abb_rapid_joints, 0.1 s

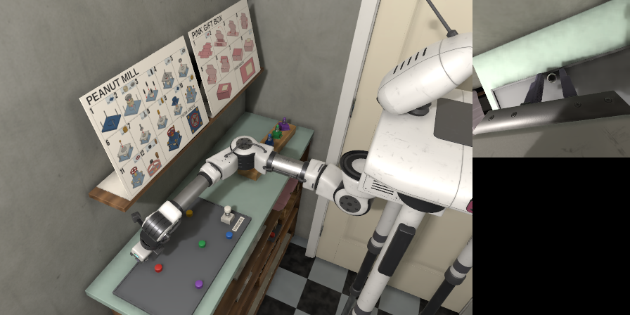R joints 6 93 -99 86 -111 80 -91, 796 326 30, 40 -5 -91, -11 -99 0, 32. Torso joints 615. Base. Camera 233 817 1015, 34 -69 -64, -90 -44 1
MoveAbsJ [6.4,92.7,-99.0,85.6,-110.9,80.3,-90.8], vmax, fine, tool0;
g_MoveTo 31.7;
Set_torso [614.9];
Set_base [0.0,0.0,0.0];

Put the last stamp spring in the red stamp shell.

MoveAbsJ [6.3,92.7,-99.1,85.6,-111.0,80.2,-90.8], vmax, fine, tool0;
g_MoveTo 0.0;
Set_base [0.0,-0.1,0.0];
